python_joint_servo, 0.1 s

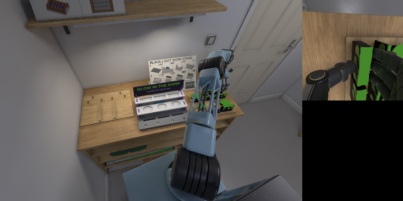R joints 40 78 -31 40 22 78 134, 587 -701 932, -25 5 -97, -95 20 25, 31, tips 0 -6 173, 30 48 178, 0 48 178, -30 48 178. Torso joints 632. Base. Camera 11 173 1779, 59 -25 -77, -38 -92 0
arm.servo_j([0.704, 1.363, -0.547, 0.692, 0.382, 1.354, 2.337])
arm.gripper.move(0.031)
arm.move_thumb(0.000, -0.006, 0.173)
arm.move_index(0.030, 0.048, 0.178)
arm.move_middle(0.000, 0.048, 0.178)
arm.move_ring(-0.030, 0.048, 0.178)
torso.move(0.632)
base.move(0.000, 0.000, 0.000)

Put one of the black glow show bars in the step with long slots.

arm.servo_j([0.704, 1.362, -0.547, 0.695, 0.382, 1.353, 2.337])
arm.gripper.move(0.020)
arm.move_thumb(0.000, 0.006, 0.166)
arm.move_index(0.030, 0.042, 0.178)
arm.move_middle(0.000, 0.043, 0.178)
arm.move_ring(-0.030, 0.043, 0.178)
